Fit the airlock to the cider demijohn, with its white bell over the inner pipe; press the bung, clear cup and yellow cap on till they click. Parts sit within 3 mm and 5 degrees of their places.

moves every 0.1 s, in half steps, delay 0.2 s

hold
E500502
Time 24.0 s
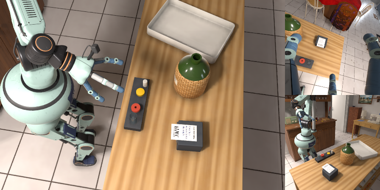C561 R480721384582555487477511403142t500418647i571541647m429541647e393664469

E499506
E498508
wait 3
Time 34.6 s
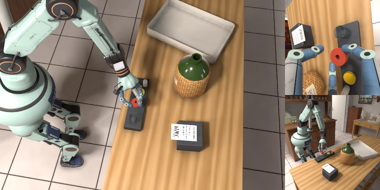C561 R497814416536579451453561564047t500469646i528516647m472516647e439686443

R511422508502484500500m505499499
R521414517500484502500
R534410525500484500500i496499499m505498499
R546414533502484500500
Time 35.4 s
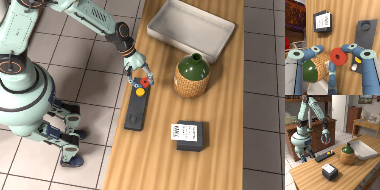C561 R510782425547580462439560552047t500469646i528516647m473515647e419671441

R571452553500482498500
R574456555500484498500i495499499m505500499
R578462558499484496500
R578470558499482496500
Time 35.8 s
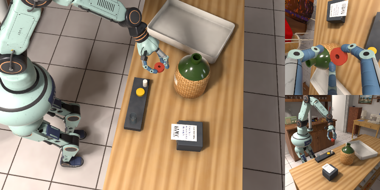C561 R526770437551580469433560544046t500469646i528515647m473515647e421672443

R578474558499482496500i495499498
R578480560499484494500
R578486560499484494500i494500498
R569496554497484496500
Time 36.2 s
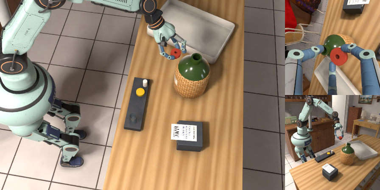C561 R543763450557578475429562534046t500469646i528515647m473515647e429678447

R558504543497488496500
R539512528499494496500
R521514515
R509508507
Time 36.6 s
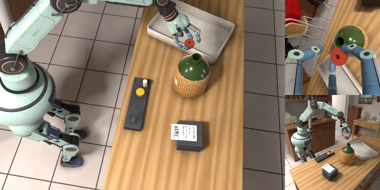C561 R558763461560577479428564527046t500469646i527515647m473516647e439688452

hold
hold
hold
R510506484i494500498
R522514470
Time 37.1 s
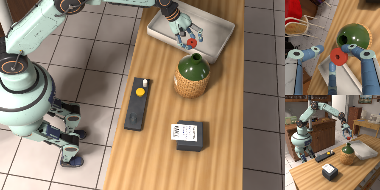C561 R560765463561576479428564527046t500469646i527516647m473516647e441690454

R530526461500500502500m506500498
R530530461
R518528475
R507522491
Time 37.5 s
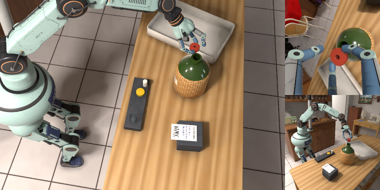C561 R564768457561577479428564527047t500469646i527516646m472516647e445694452

R500518498m506499499
R500518500i494499499
R500518500
R500518500
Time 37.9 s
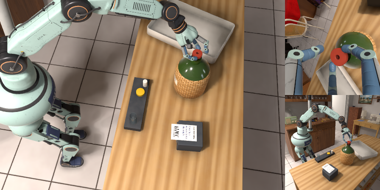C561 R566773454561577480428564526047t500469646i527516646m473516646e447697451

R500512500i494498498
hold
hold
Rt500492500i501503499m499503499
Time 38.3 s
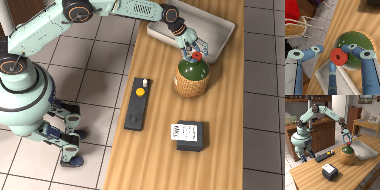C561 R566776454561577480428564527047t500469646i527516647m473516647e448698451

Ri502504499m498504499
Ri503505499m497504499
Ri503504500m497504500
Ri504502501m496501501
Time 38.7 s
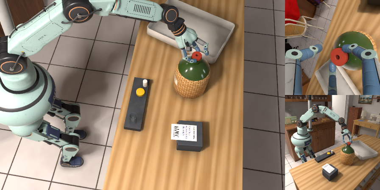C561 R566777454561577480428564527053t500464647i529517646m472517646e448698451

Ri503500501
R500492500
R500480500
R498478500t500503500i497498500m503497499
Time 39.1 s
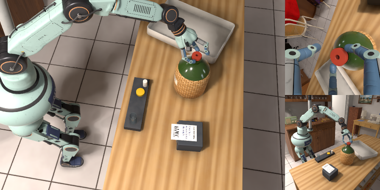C561 R566777454561577480428564527060t500461646i532520646m468520647e448698451

R492488503t500509498i490493498m511493497
R493498505t500504499i496497499m505496499
Rt500499501i502500501m498501501
Rt500496501
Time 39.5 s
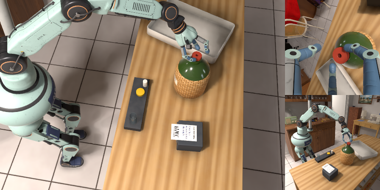C561 R565773454561577480428564527054t500465646i530518646m470517646e447696451

R500500500t500504501i496498501m503498501
Rt500512500i490494500m510494500
Ri489494500
Rt500509500m507496500
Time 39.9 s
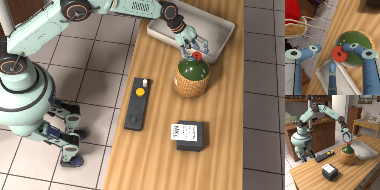C561 R565773455561577480428564527053t500465647i530517647m470517647e447696451

Rt500510497i487493495m513493495
Rt500504500i496498500m504498500
Rt500510496i486492494m513493494
Rt500520489i476486483m524486484
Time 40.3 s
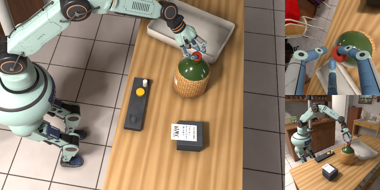C561 R565773455561577480428564527026t500479646i518511646m482510646e447696451

R500502500t500504499i495497498m505497498
R500508500t500491505i511506506m490506506
R500516500
R500522500
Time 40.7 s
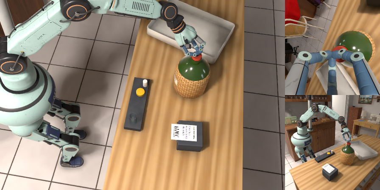C561 R565773455561577480428564527000t500491641i506502640m494502640e447696451

R500524500
R502530500i503504502m496504502
R506534497i504507503
R506532497i506509504m494508504
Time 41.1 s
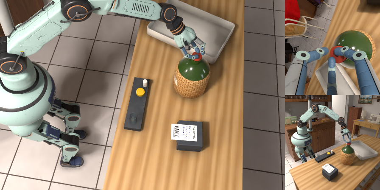C561 R565776455561577480428564527016t500481647i514504644m486505644e447697451

Ri507510505m493510505
R506528499i506514506m492511506
R504526499i507516506m491512506
R506516497i508518507m490514507
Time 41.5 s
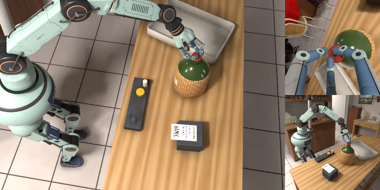C561 R564777455561576480428565527016t500480647i514501643m486501643e447697451

R508504497i509519507m489515507
R508494497i511518507m489516507
R506488499i510518506m489516506
R502480500i510515505
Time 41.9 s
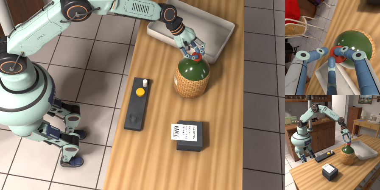C561 R565776455561577480428564526018t500480647i514506645m486507645e447697451

R500476500i508511503
R502484500i504507501m498502500
R502494500i497493498m505492497
Ri494488496m507490496
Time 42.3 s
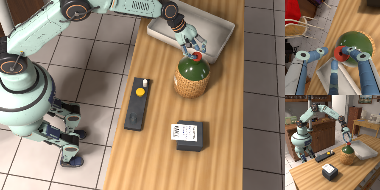C561 R565771455561577480428564526039t500480647i523522651m476520651e446696451

Ri494488497
Rt500498500i498495498m501497499
R502500498
R506500497t500495500i504502500m496502500
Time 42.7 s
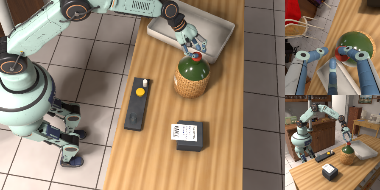C561 R566771454561577480428564527026t500480647i518511647m482511647e446696451

Rt500484500i514508500m486508500
Rt500483500i515508500m486508500
hold
hold
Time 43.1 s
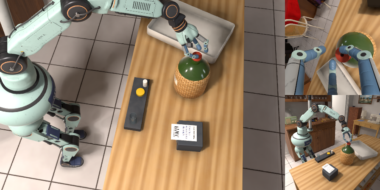C561 R566771454560577479428564527043t500470647i525515647m475515647e447696451

Rm498501499
R500504500
R500518500
R500532500
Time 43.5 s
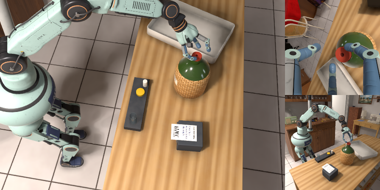C561 R566771454561577480428564527061t500461647i534519647m467519647e447696451

R500532500
R500522500
hold
R500504500
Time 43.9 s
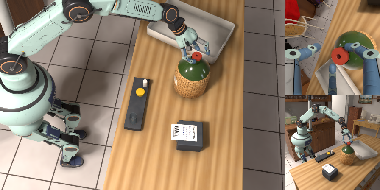C561 R566776454561577480428564527061t500461647i534519647m467519646e448698451

hold
Rt500506499i495497499m504498500
hold
Rt500505500i495497500
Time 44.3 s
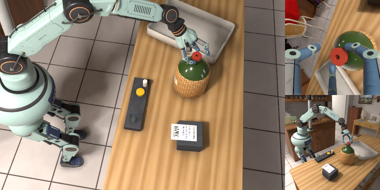C561 R566777454561577480428564527061t500461647i534519647m467519646e448698451

Rt500503500i496498500m504498500
Ri496498499m503498499
Rt500503499i495497498m504497499
Rt500504499i493496498m505497499
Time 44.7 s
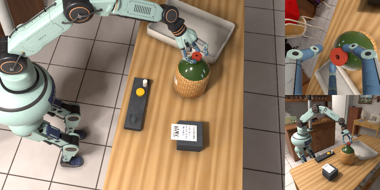C561 R566777454561577480428564527050t500468646i529517647m472517646e448698451

hold
R500496500
R500492500
R500490500t500497501i498500500m500500501
hold
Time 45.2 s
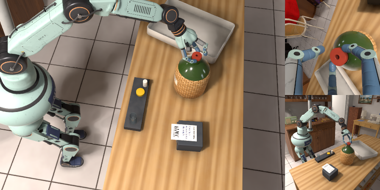C561 R566777454561577480428564527045t500471645i528516646m473515646e448698451

R500498500
hold
Ri497499500
Rt500493500i504503500m493504499
Ri505504500m492505499
Rt500494500i506505499m493504499
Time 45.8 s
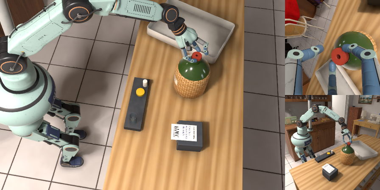C561 R566776454561577480428564527048t500469646i529516647m472516647e448698451

Ri503502500m498502500
Ri501500500
Rm501499500
R496492501m501499500
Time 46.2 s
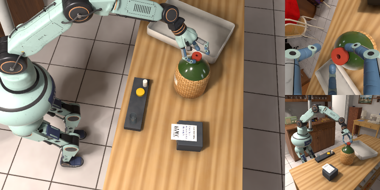C561 R566776454561577480428564527063t500462646i534520647m466520646e448698451

R490476504
R475466498500502502500t500502500i497498500m503498500
R455464483500508502500t500505499i494496498m506497499
R438474467503516504500t500502500i497498500m502499500
R424490457505522505500t500499500i501501500m499501500
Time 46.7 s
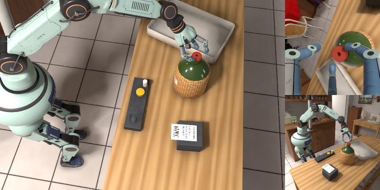C561 R564772454560577479428564527061t500462646i533519647m467519646e445694450

R417502450503524506500
R415508447501524506500
R413514447503524506500
R415518449503524506500
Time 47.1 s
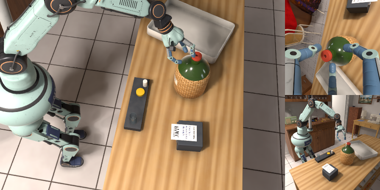C561 R548769445555579473431561539057t500463646i531518646m468518646e435683447

R415522449501526506500
R415526449499526504500
R419530450499524504500
R421536452501524504500
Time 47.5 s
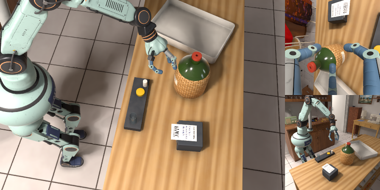C561 R528772434547581465437558552059t500463646i532519646m468519646e426676444

R421544450498526502500
R425546451498526500500
R430556454498524500500
R437564457496524501500
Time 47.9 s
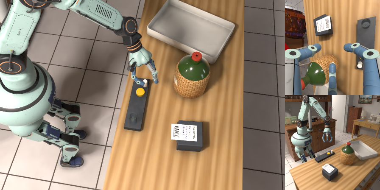C561 R510780422539582457447558562059t500463646i532519646m468519646e421672442

R447572462496524501500
R458584464496524501500
R471584470496522499500
R484580478498518498500
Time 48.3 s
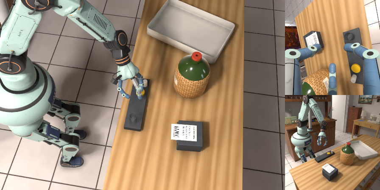C561 R496794412530580449460559570059t500463646i532519646m468519646e424674441

R492566485498512498500
R498544490
R499526496
R500510500
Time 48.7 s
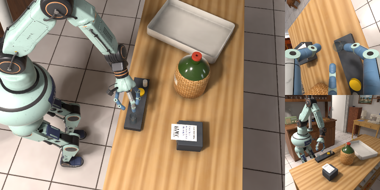C561 R491811407523579443470561573059t500463646i532519646m468519646e437684441

R500502500
hold
hold
R505514491
R510530484
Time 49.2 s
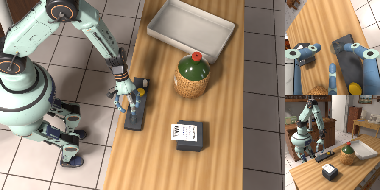C561 R491814406523579443470562573059t500463646i532519646m468519646e439686441

R511536478
R510534476t500504500i496498500m504498500
R507526483t500503500m503498500
R504518489t500504500
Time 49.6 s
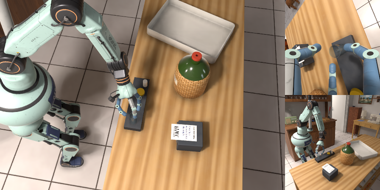C561 R493820403523579443470561573059t500463646i532519646m468519646e443690439

Ri497498500m503498500
Rt500504499i495497499m505497499
R500500500t500501500i498498500m502499500
Rt500504499i495497499m504497499
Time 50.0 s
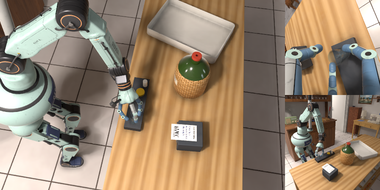C561 R494824401523579443470561573051t500467646i528517646m471517646e446694438

Rt500503501i497498501m503498501
hold
Rt500503501i501501501m499501501
Rt500501500i497499499m502499499
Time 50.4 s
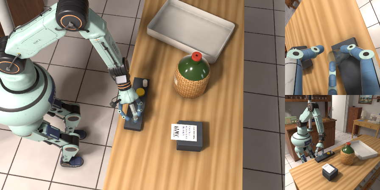C561 R494824401523579443470562573042t500470646i524514646m475514646e446694438

Rt500502499i494497498m505498498
hold
Rt500504499i493496498m507497498
Rt500503499
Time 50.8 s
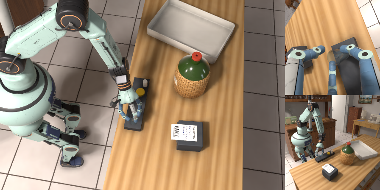C561 R494824401523579443470561573039t500473646i524513647m475514646e446694438

Ri494498498
Rt500498501i500503500m501501500
Rm501501501
R500494500i499504501m502502501
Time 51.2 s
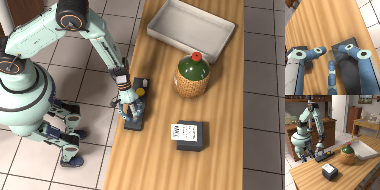C561 R494824401523579443470562573035t500476645i523511646m476512646e446694438

R500488500
R500480500i498501500
R500474500m503500499
R500464500i497499499m503499499
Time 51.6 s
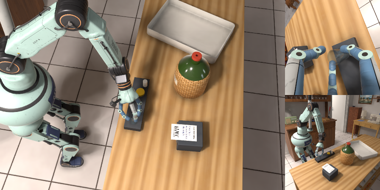C561 R494822401523579443470562573039t500474646i524515647m476514647e445693438

R500458500
R500464500m503499499
R500474498i497498499m504499499
R500484498
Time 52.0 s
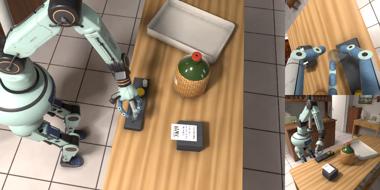C561 R494815401524579443470562573039t500474646i524515647m476514647e441687437

R500494500i496498498m504498499
hold
hold
hold
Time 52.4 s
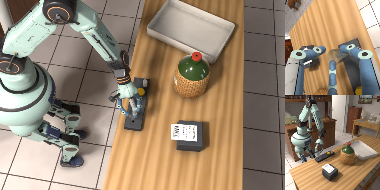C561 R494811400523579443470561573038t500474646i524514647m476514647e438685437

R502482500502494502500i496499498m504499498
R502462502502486502500i495499499m505499498
R503442504502482502500
R507426507504480501500
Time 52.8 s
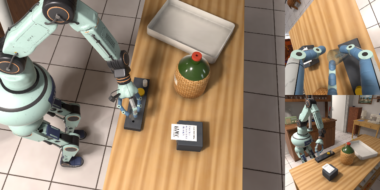C561 R494810401524579444468561573038t500474646i524513646m476513647e437684437

R519412515504480501500m505500499
R528404526502480502500
R538410534502480502500i494499499
R547414543502478500500
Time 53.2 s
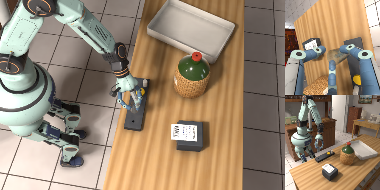C561 R496794403531581450457559569038t500474646i524513647m476513646e424674436

R557424552502478500500
R561432555502478500500
R566440558500478498500
R569446562500478498500
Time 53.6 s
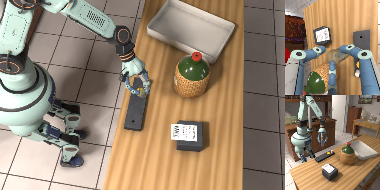C561 R507775412539582457447558562038t500474646i524513647m476513647e415669438

R569454564500478498500i494499498m506500498
R573458565499478496500
R573462565499478496500
R576466569499478496500i493500498
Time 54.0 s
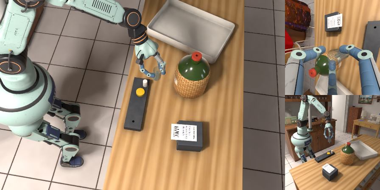C561 R522763426546581464438558552038t500474646i524513647m476513647e417670441

R578470571499478494500
R578476571499480494500m507500499
R578482571497480494500
R576486569497478494500m507499499
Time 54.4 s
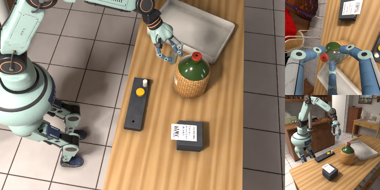C561 R539755441553580471432561541038t500474646i523513647m476514647e425675445

R566494560497482494500
R557502550499486494500m508498498
R540510534499492496500
R524514521m508498497
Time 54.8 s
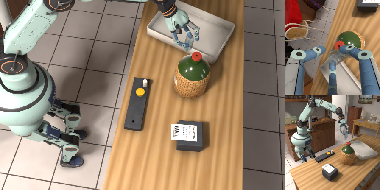C561 R557752458560577478428564528038t500474646i523514647m476514647e438687451

R509510509i493499497
R502504502
hold
hold
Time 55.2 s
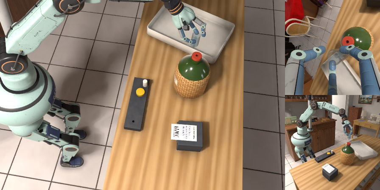C561 R562755462561577479428564526038t500474646i524514647m477513647e441690453

R506504487500500498500
R514506475
R518508471
R516510473500500498500i492498498
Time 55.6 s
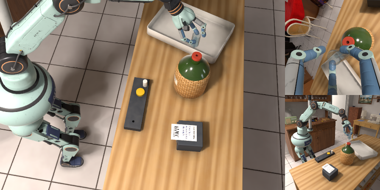C561 R562755461562576479429565526038t500474646i524514646m477513647e441690452

R511514480
R506516487
R503514495
R500516500
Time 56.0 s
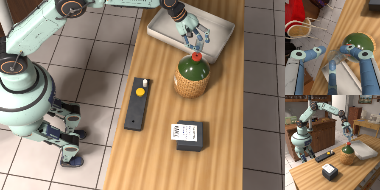C561 R566757455562575479429566526038t500474646i524513646m477513647e443692450

R500520500
R500522500m508499497
R500522500i491498498
R500520502
